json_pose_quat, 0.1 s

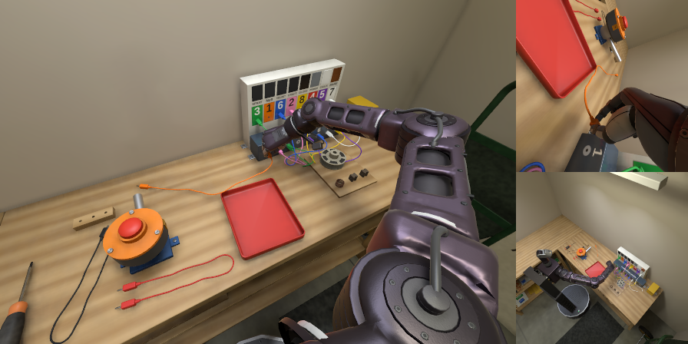R 515 -398 86, 43 -12 -90, 26 96 0, 1, tips 15 29 104, 16 49 105, 5 38 53, -8 36 47, -18 36 42. Base. Head -37 46. Camera 115 -52 546, 56 -42 -72, -60 -80 0
{"arm": {"position": [0.515, -0.398, 0.086], "rotation": [0.227, 0.129, 0.965, -0.030], "gripper": 0.001, "thumb": [0.015, 0.029, 0.104], "index": [0.016, 0.049, 0.105], "middle": [0.005, 0.038, 0.053], "ring": [-0.008, 0.036, 0.047], "little": [-0.018, 0.036, 0.042]}, "base": [0.000, 0.000, 0.000], "head": [-0.644, 0.803]}

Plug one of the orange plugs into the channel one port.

{"arm": {"position": [0.514, -0.419, 0.062], "rotation": [0.232, 0.091, 0.968, -0.023], "gripper": 0.000, "thumb": [0.016, 0.047, 0.097], "index": [0.016, 0.029, 0.096], "middle": [0.005, 0.038, 0.052], "ring": [-0.009, 0.035, 0.047]}}
